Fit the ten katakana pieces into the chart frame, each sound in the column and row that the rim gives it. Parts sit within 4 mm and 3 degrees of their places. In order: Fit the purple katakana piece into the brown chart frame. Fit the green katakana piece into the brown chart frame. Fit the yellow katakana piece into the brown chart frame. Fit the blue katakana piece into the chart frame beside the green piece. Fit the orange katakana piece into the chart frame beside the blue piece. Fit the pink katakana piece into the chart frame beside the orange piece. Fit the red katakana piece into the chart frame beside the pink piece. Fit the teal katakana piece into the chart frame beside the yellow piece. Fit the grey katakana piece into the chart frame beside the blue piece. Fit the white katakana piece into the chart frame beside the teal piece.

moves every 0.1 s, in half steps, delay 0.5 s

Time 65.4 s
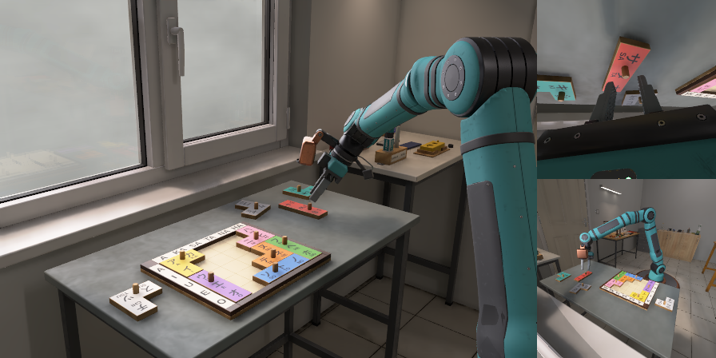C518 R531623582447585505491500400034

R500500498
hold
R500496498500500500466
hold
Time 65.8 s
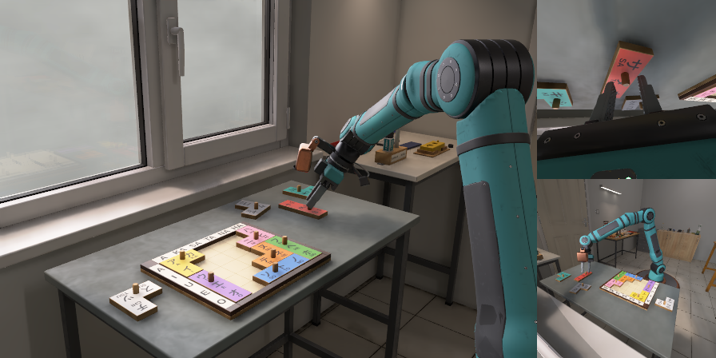C518 R528628582447585505491500400034

hold
hold
hold
hold
R500490498
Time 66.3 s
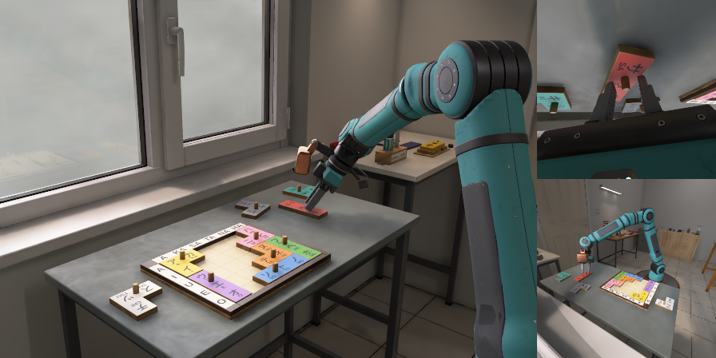C518 R528630582447585505491500400034

R500478498
R495454492500504500500
R489430487500510500500
R477422472500518500500
R463434458500528502500
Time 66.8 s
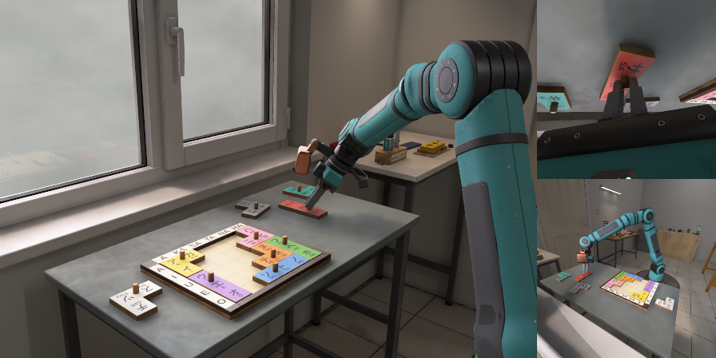C518 R528630582447585505491500400011

R453458446500538502500
R447474443502542500500
R448482442502542499500
R447486442500542500500
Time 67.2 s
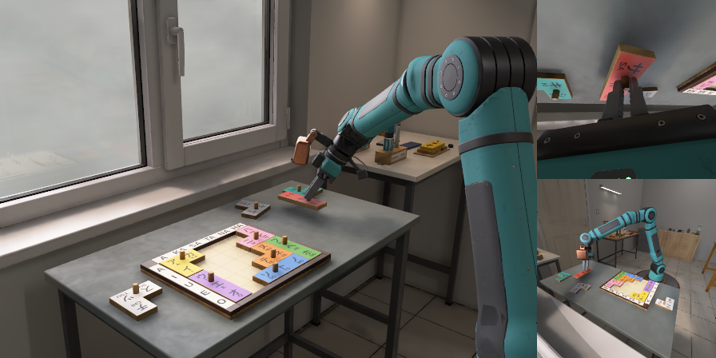C518 R526621580447585507487500401011

R448488442501542502500
R447490442501540502500
R447490441501540502500
R446492442500542500500
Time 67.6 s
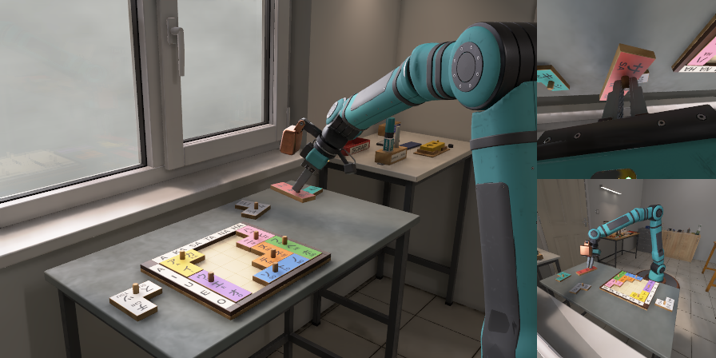C518 R519614572450584518466500406011

R447492442500542500500
R448494442500542500500
R448496441500542500500
R448500443500542500500
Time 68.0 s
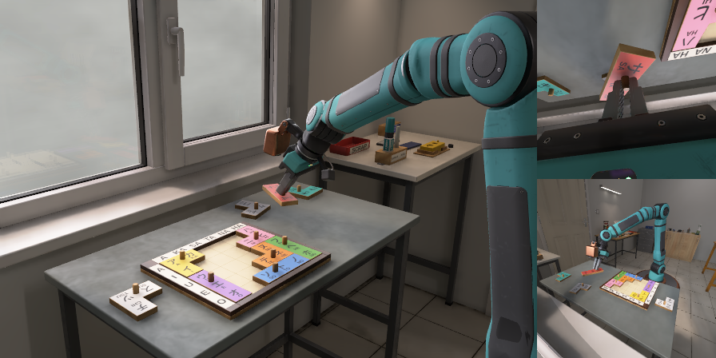C518 R507612560457584533439500421011

R448500442500542500500
R449502442500542500500
R449504441500542500500
R450506442500542500500
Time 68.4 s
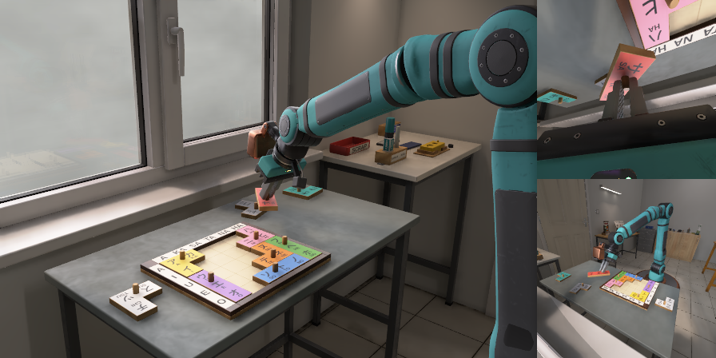C518 R497611550468584543420500440011

R450506443499542502500
R449508443499544502500
R452510444500542500500
R454516446500538500500
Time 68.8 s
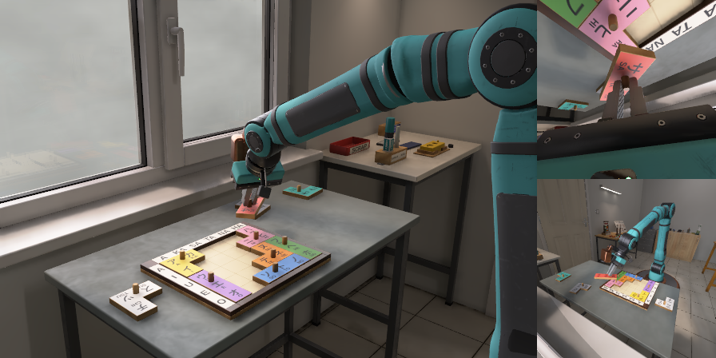C518 R489612540479584550408500461011

R460522454500532500500
R472536464500526500500
R482540477500518500500
R493534489
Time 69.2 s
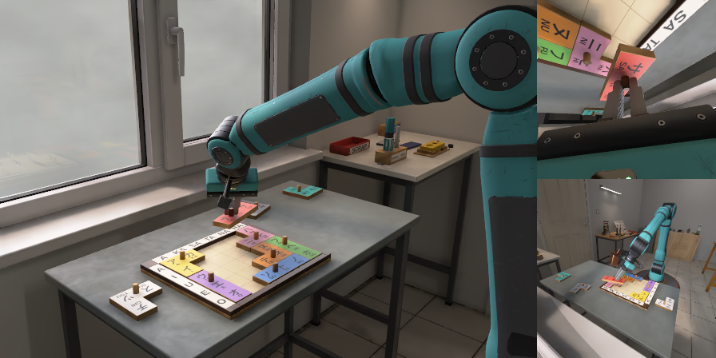C518 R478614528495584554400500492011

R497520496
R500508498498500500500
hold
hold
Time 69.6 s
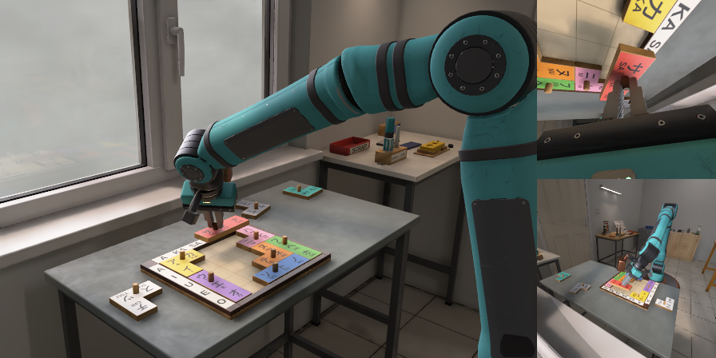C518 R470619520507584554401500512011

hold
hold
hold
R504498501
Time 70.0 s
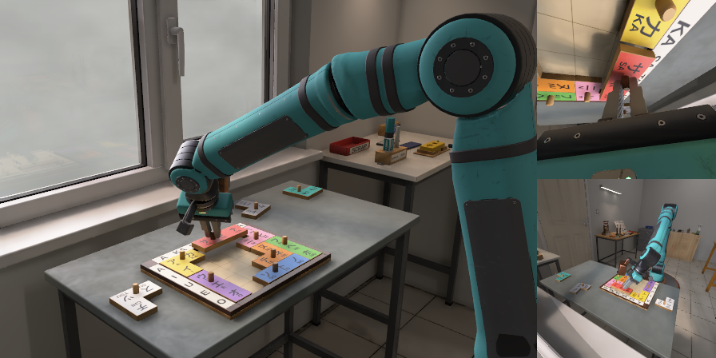C518 R469623519508584553401500514011

hold
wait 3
R502498502
R502500502500500502500
R502502502
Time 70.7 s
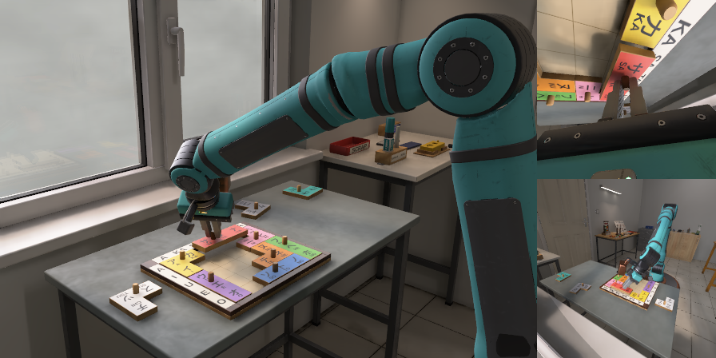C518 R470623519508585553401500514011

R502504500
R502506500
R502508500
R502508500
R500508500
R500508500
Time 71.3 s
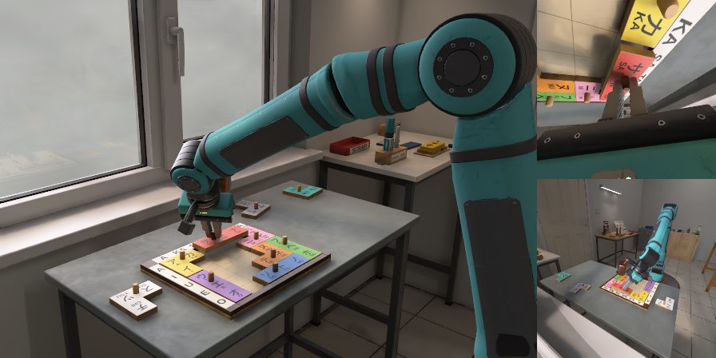C518 R470624520507585553401499514011

R500508500
R500504500
R500502500500498500523
hold
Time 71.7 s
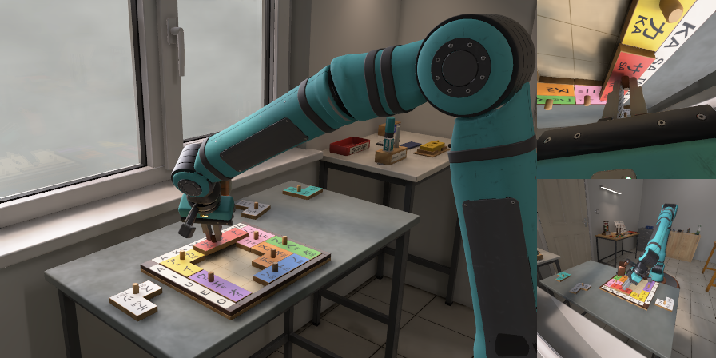C518 R470626520507585553401499514011

hold
hold
hold
hold
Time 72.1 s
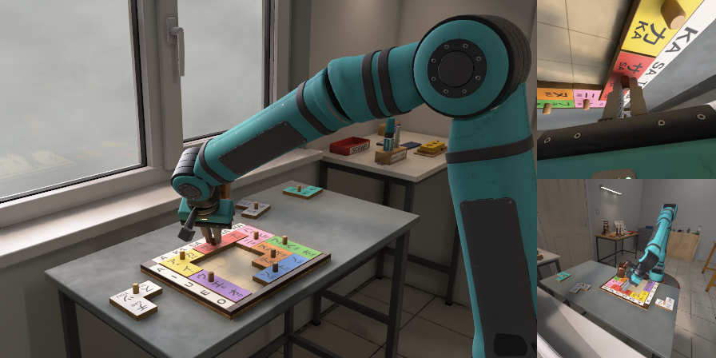C518 R470628520507585553401499514011

R504482501
R507466509502496500500
R520448530502488500500
R531442554500478500500
R544452578500468500500
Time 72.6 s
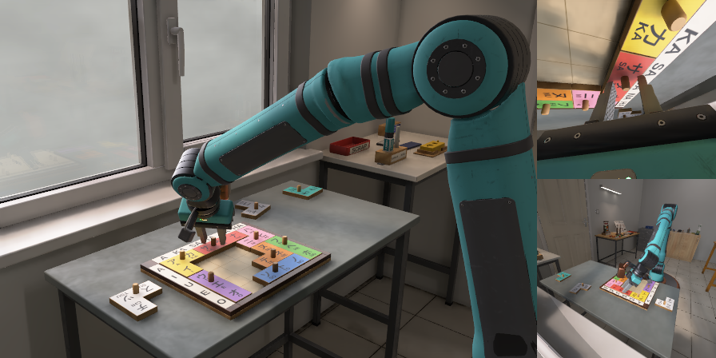C518 R469628520507585553401499514034

R552470593500462500500
R557484598502458500500
R556486597502458502500
R556486596502458500500
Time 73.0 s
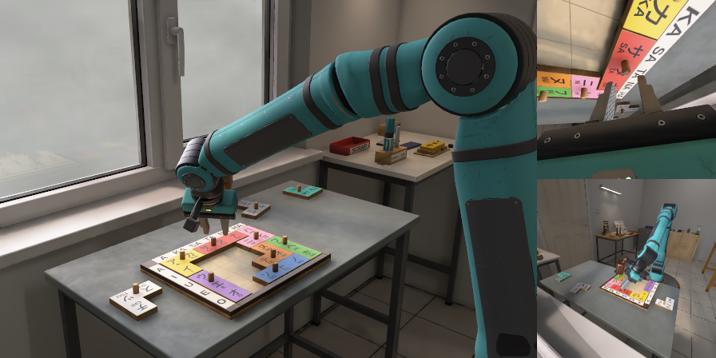C518 R471623522505584554401500511034

R556488597502458500500
R556490598502458501500
R557492598502458501500
R557494596502458501500
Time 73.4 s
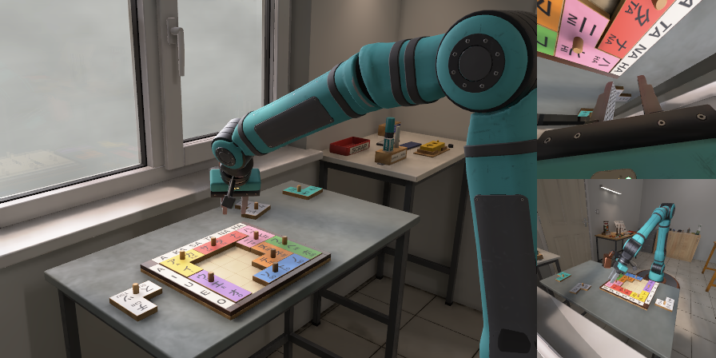C518 R481617541491585553401500484034

R557496595503458499500
R557498595503458499500
R554500597502458501500
R554504595502458501500
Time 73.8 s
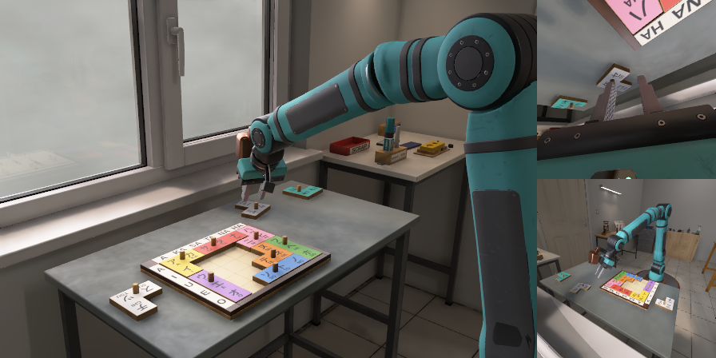C518 R492615560476584548410499457034

R554504594501458501500
R555506594503458500500
R556506594503460500500
R554510594503460500500
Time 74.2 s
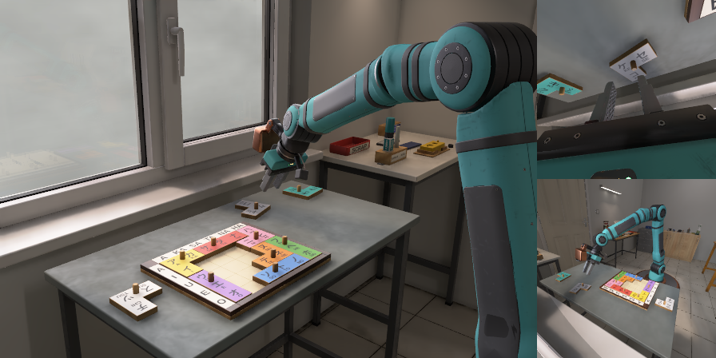C518 R502615579464584541425500434034

R553512592500460500500
R548518579500464500500
R539522564500472500500
R525522540501482502500
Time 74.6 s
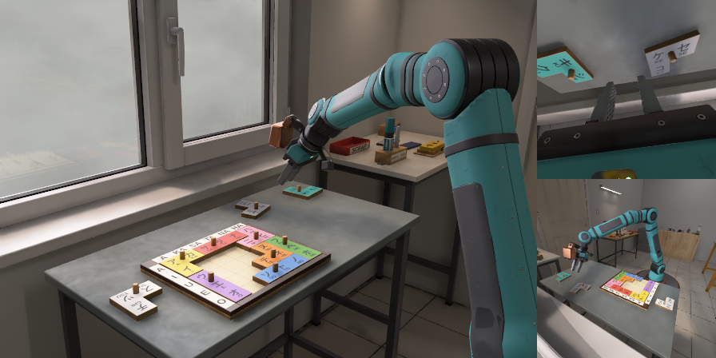C518 R513616597454584530445500416034

R514518523500490500500
R507510509502496499500
hold
hold
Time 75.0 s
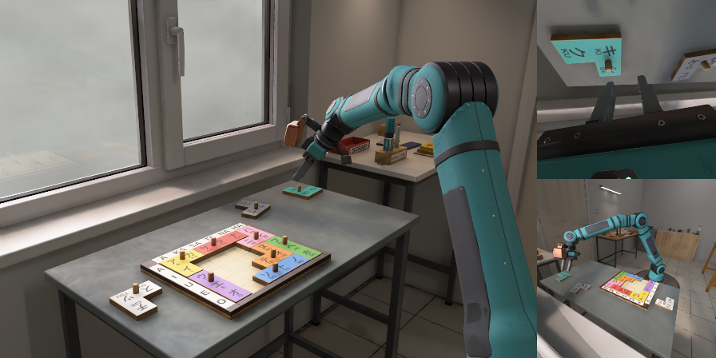C518 R523620614448583517468500405034

R499496498500500500500
R499496498
hold
R497504497
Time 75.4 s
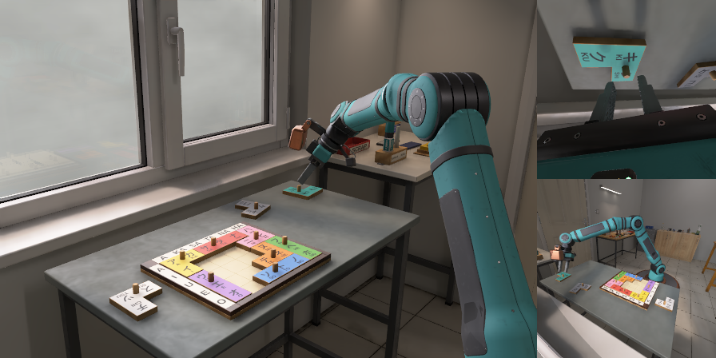C518 R525623619447583514474500403034

R491516498
R487528499
R486530502
R490522501
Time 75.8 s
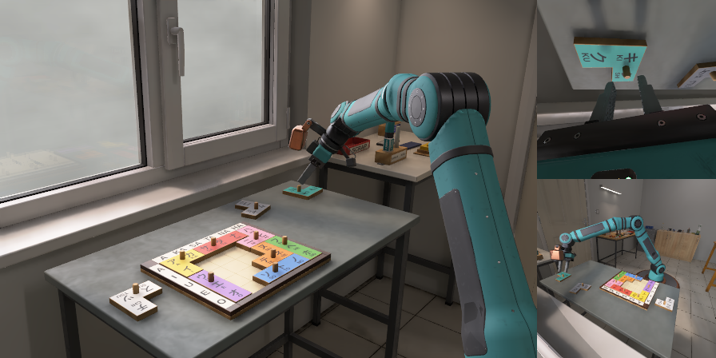C518 R525623619447583514474500403034

R494512500
hold
hold
R499496498500500500466
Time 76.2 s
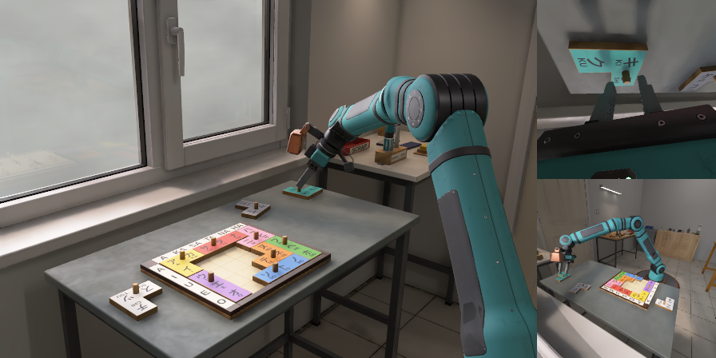C518 R524627619447583514474500403034

hold
hold
hold
R499494496
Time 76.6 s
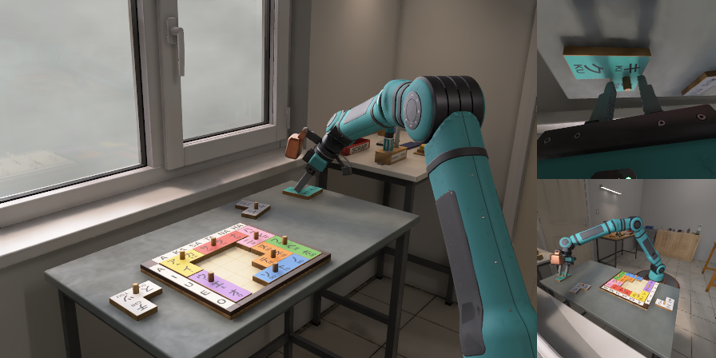C518 R523630619447583514474500403034

R499482496
R498464494
R496438485500506500500
R488418470500512500500
R475424440502524499500
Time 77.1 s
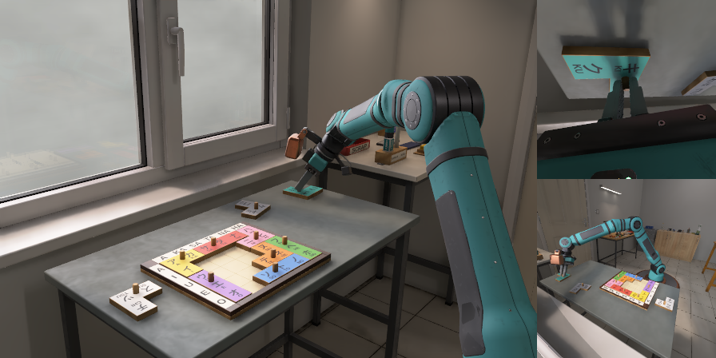C518 R523630619447583514474500403011

R464448415502534499500
R456470399502542499500
R454480396500544500500
R452486394500544500500
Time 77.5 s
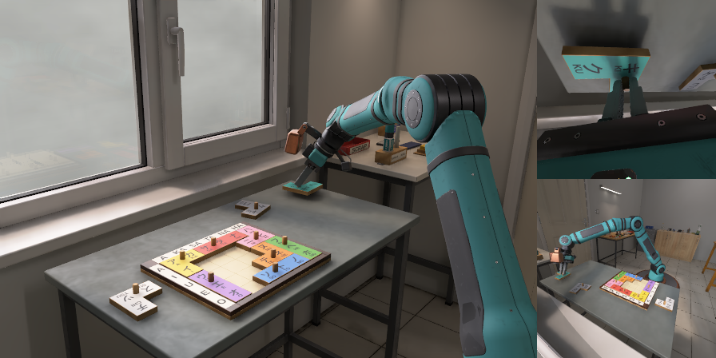C518 R522626619447583514474500403011

R454488394500542500500
R455488392500542500500
R456488394500544500500
R453492393500544500500
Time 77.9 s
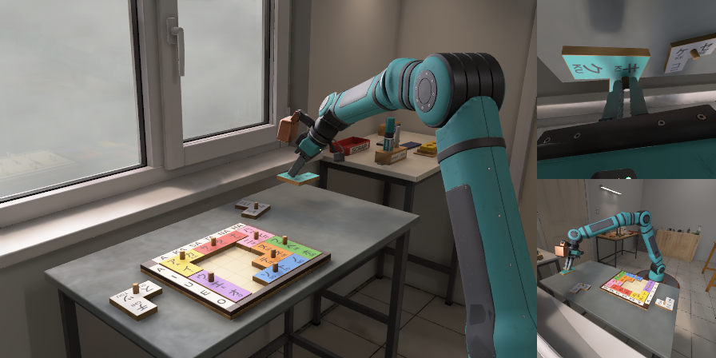C518 R516614605451583526454500411011

R454492393500544500500
R454494393500544500500
R456496393500544500500
R455498394500544500500
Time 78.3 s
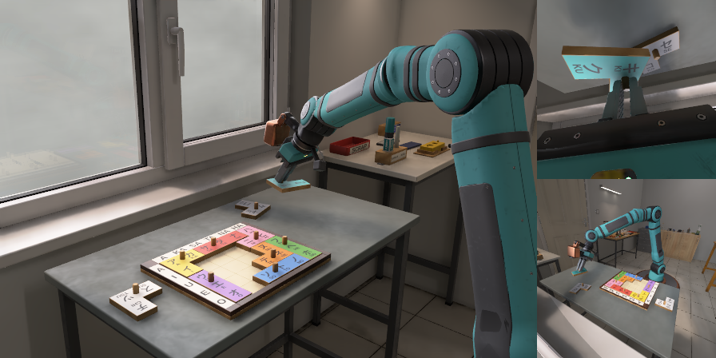C518 R507612585460583538431500428011

R453500393499544502500
R454502394499544502500
R455502394500546500500
R455504395500546500500
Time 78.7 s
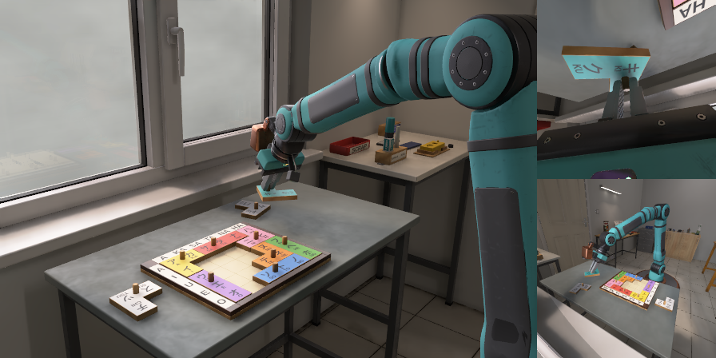C518 R499611568471583548415500447011

R454506394500544500500
R454510394498544500500
R457510394498544500500
R458512398498544500500
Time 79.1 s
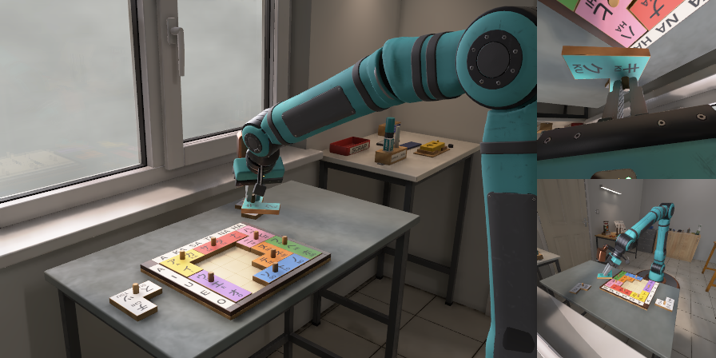C518 R491612547485583554404500474011

R461518406498540500500
R470532427498532500500
R479542448498522501500
R491540472498512501500
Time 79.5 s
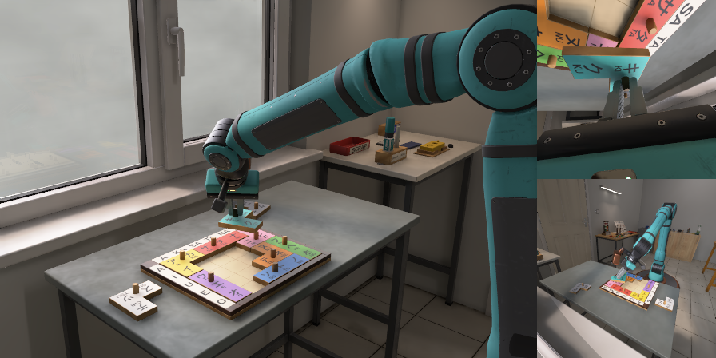C518 R481613525504583556400500506011

R498530488
R501516497
hold
hold
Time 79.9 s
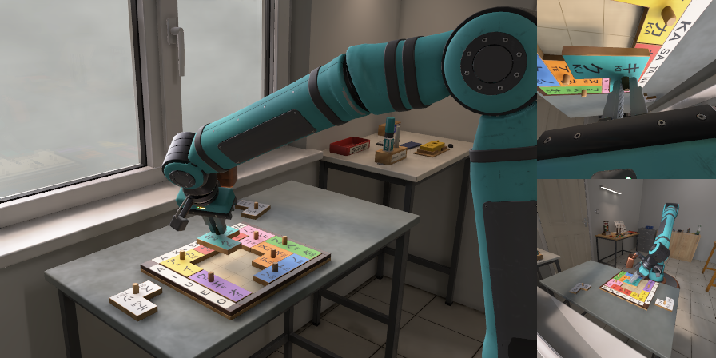C518 R473617507518583554405500531011

hold
hold
R502500499500498500500
R501504497501496502500
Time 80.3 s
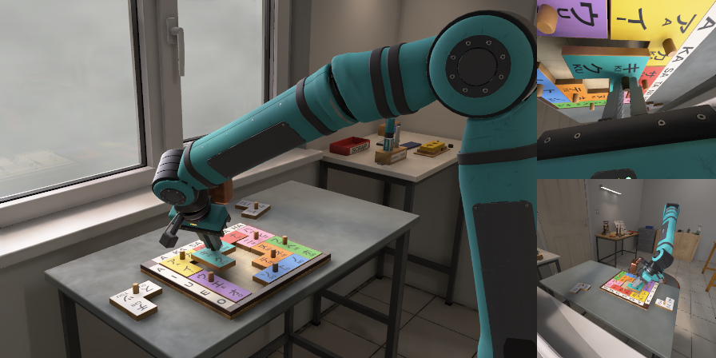C518 R472623504520583552407500536011

R501506497
R502508499
R500510500
R498510501
R497508499
R497508499
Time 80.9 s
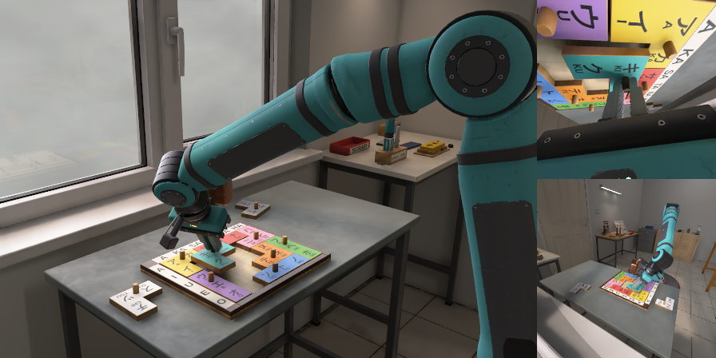C518 R471624504519583552406500535011

R499506498
R500504500500500500523
R502500499
hold
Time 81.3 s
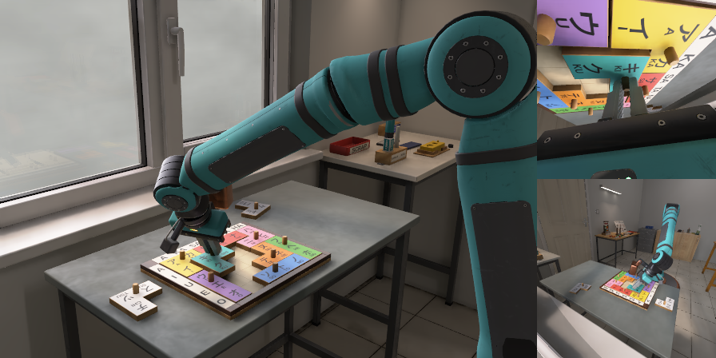C518 R471626504519583553406499535011

hold
hold
hold
R501480504
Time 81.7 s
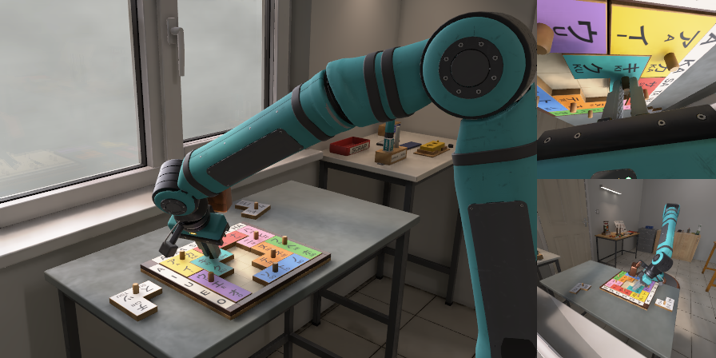C518 R471628503519583553406499535021

R505462513500502500500
R513444540500506500500
R522442571500512500500
R529452598498516501500
R532470614498518501500
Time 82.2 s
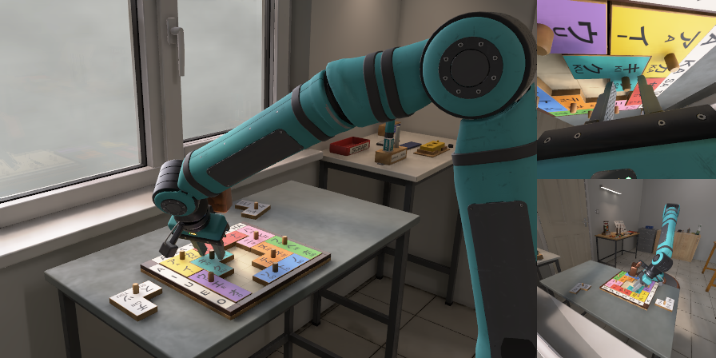C518 R471628503519583552406499535034

R534482621500518500500
R535486623500518500500
R534490622500518500500
R534496623500520500500
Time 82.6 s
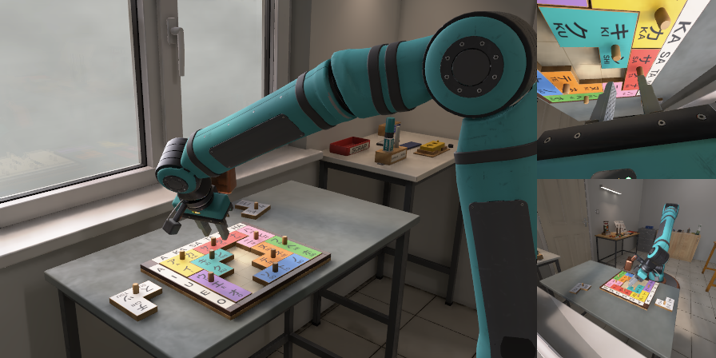C518 R473620510521583552408499538034

R534502622500520500500
R535506620500518500500
R535508620500518500500
R533514615502518499500
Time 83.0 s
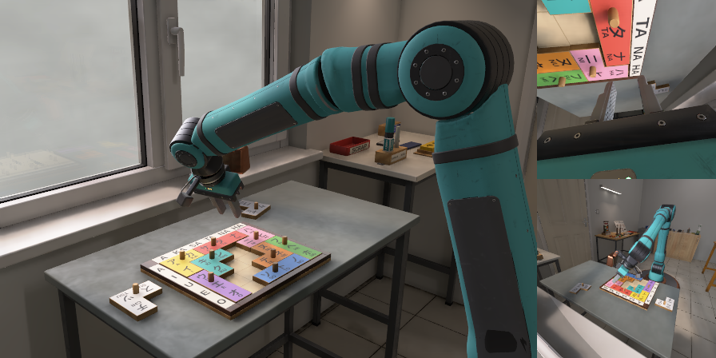C518 R479615535527584547413500550034

R529520602502516499500
R524526584501514502500
R516524558501508501500
R510522532
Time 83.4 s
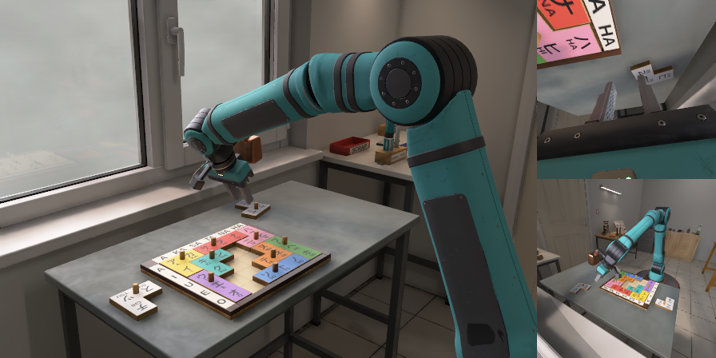C518 R486616559533585542421500561034

R503512511501502499500
hold
hold
hold
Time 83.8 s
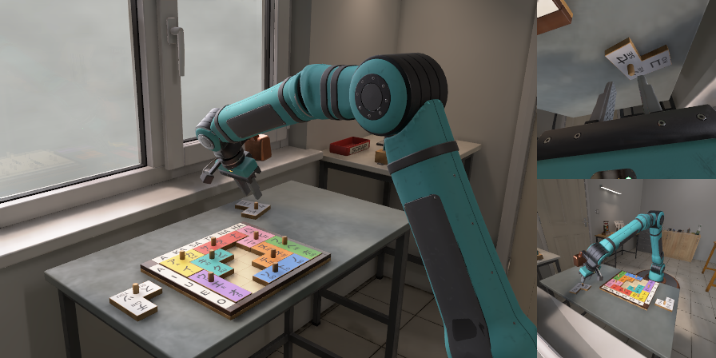C518 R491621578537585538427500569034

hold
hold
R500496497
hold
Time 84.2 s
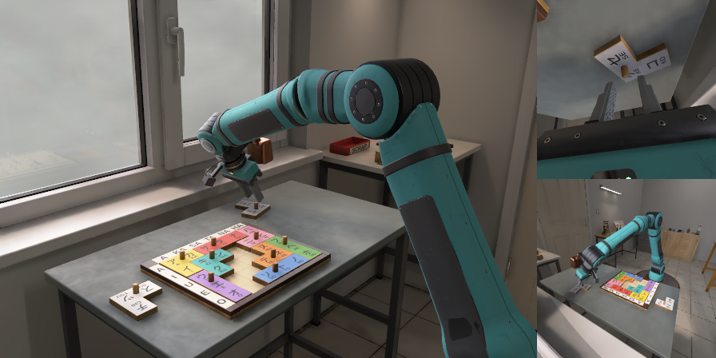C518 R491623581537585538428500570034

hold
R503510500
R507524504
R510532507
R508528506
R506516503
R501508501
hold
R501498499
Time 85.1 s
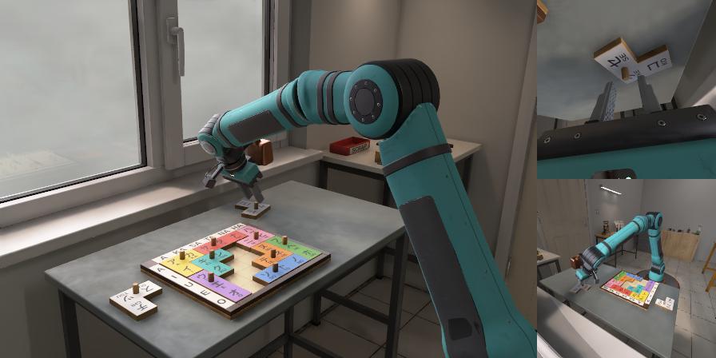C518 R492625581537584538428500570034

R501496499500500500466
hold
hold
hold
